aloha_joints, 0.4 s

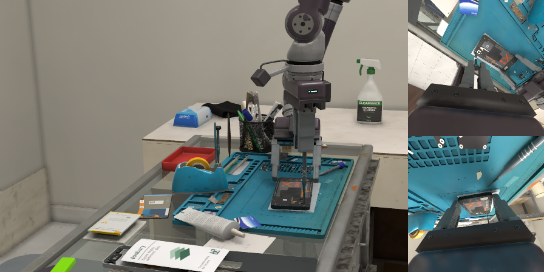R joints -20 43 57 61 76 37 -148, 402 74 25, -8 59 -80, -99 -14 0, 74. L joints 5 15 39 111 1 15 -156, 358 214 136, 0 0 -100, 49 -87 1, 14. Torso joints 919. Base. Camera 121 1414 486, 33 -91 -26, -94 -33 -3
[0.087, 0.264, 0.673, 1.933, 0.014, 0.265, -2.731, 0.15, -0.349, 0.746, 0.993, 1.062, 1.326, 0.648, -2.581, 0.79, 0.919, 0.000, 0.000, 0.000]

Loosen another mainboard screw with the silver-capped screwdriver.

[0.090, 0.270, 0.674, 1.933, 0.013, 0.260, -2.337, 0.00, -0.348, 0.747, 0.991, 1.063, 1.323, 0.651, -2.578, 0.72, 0.919, 0.000, 0.000, 0.000]
